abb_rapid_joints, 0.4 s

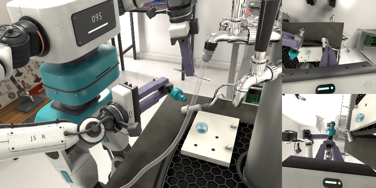R joints 64 72 -93 125 19 24 -45, 392 -51 1053, 26 96 -1, 0 -1 -100, 26. L joints 103 23 -86 105 95 -99 94, 429 68 1052, 16 7 -98, -20 98 4, 5. Torso joints 378. Base. Camera 652 -597 1417, -44 72 -54, 87 48 -7
T_ROB_R: MoveAbsJ [64.1,71.6,-92.5,125.3,19.1,23.9,-44.7], vmax, fine, tool0;
T_ROB_R: g_MoveTo 25.7;
T_ROB_L: MoveAbsJ [103.5,22.7,-85.8,105.4,94.5,-98.8,94.0], vmax, fine, tool0;
T_ROB_L: g_MoveTo 5.1;
Set_torso [377.5];
Set_base [0.0,0.0,0.0];

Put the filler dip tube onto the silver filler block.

T_ROB_R: MoveAbsJ [63.9,71.7,-92.5,125.3,19.2,24.0,-44.9], vmax, fine, tool0;
T_ROB_R: g_MoveTo 0.0;
T_ROB_L: MoveAbsJ [114.4,7.0,-99.1,93.9,99.5,-100.7,133.9], vmax, fine, tool0;
T_ROB_L: g_MoveTo 0.1;
Set_base [-0.1,0.0,0.0];
